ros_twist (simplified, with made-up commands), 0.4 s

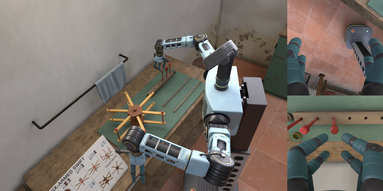R 453 -565 191, 6 -3 -100, 49 87 0, 22, tips 18 -19 131, 19 19 131, -19 19 131, -19 -19 131. L 390 418 483, 0 0 -100, 0 -100 0, 112, tips 19 66 131, 19 -66 131, -19 -66 131, -19 66 131. Base. Camera 199 839 1404, 20 -65 -73, -98 -17 -11

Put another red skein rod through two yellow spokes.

right_twist: {linear: {x: -0.004, y: 0.003, z: -0.057}, angular: {x: -0.08, y: 0.01, z: 0.00}}
right_gripper: {position: 0.022}
right_thumb: {thumb_x: 0.000, thumb_y: 0.000, thumb_z: 0.000}
right_index: {index_x: 0.000, index_y: 0.000, index_z: 0.000}
right_middle: {middle_x: 0.000, middle_y: 0.000, middle_z: 0.000}
right_ring: {ring_x: 0.000, ring_y: 0.000, ring_z: 0.000}
left_twist: {linear: {x: 0.000, y: 0.000, z: 0.000}, angular: {x: 0.00, y: 0.00, z: 0.00}}
left_gripper: {position: 0.112}
left_thumb: {thumb_x: 0.000, thumb_y: 0.000, thumb_z: 0.000}
left_index: {index_x: 0.000, index_y: 0.000, index_z: 0.000}
left_middle: {middle_x: 0.000, middle_y: 0.000, middle_z: 0.000}
left_ring: {ring_x: 0.000, ring_y: 0.000, ring_z: 0.000}
cmd_vel: {linear: {x: 0.000, y: 0.000}, angular: {z: 0.000}}
